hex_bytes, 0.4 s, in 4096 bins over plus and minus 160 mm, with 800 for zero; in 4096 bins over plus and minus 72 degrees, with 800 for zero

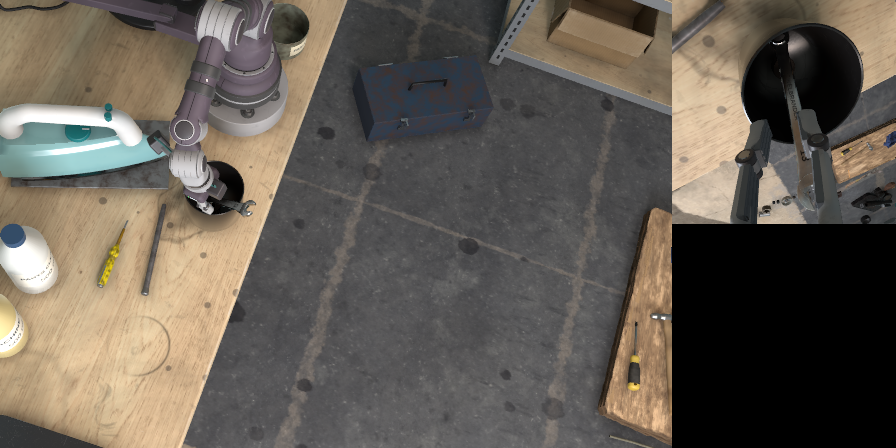R -13 1171 520, 18 97 16, 42 -22 88, 22. Camera 1282, 15 91 38, 99 -16 0

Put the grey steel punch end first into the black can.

7C988B5A5800800800C1C
